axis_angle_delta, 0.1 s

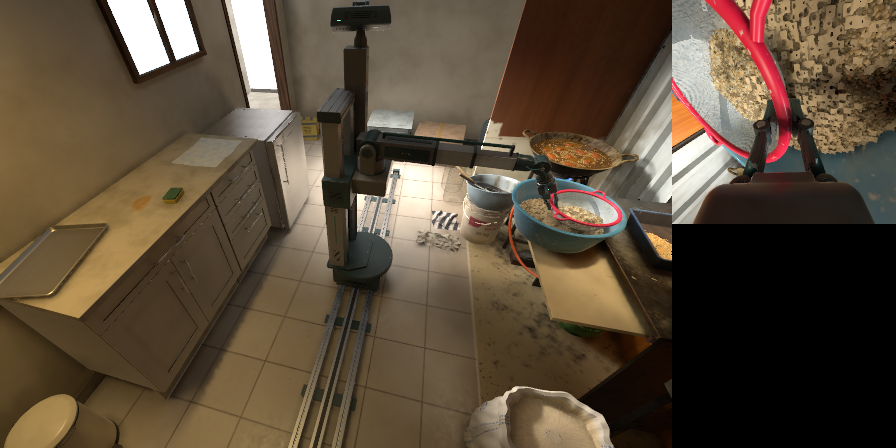R 921 -69 144, 51 -7 -86, -85 12 -52, 15. Base. Camera 271 -1392 1053, -22 72 -66, 96 26 -5

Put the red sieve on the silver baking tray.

position: 0.1 -0.1 3.3; rotation: -0.17 -0.99 0.00 3.5; gripper: 0.0
